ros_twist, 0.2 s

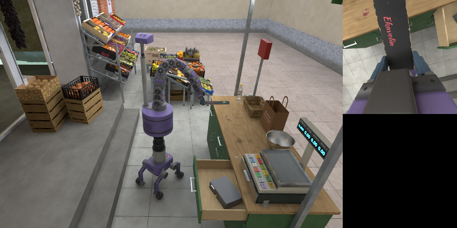R 266 -405 530, 20 -32 -93, -85 -53 1, 70. Base. Camera -1434 -1384 1589, 65 54 -53, 64 -77 0

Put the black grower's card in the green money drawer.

twist: {linear: {x: 0.000, y: 0.000, z: 0.000}, angular: {x: 0.00, y: 0.00, z: 0.00}}
gripper: {position: 0.068}
cmd_vel: {linear: {x: -0.213, y: -0.176}, angular: {z: -0.02}}
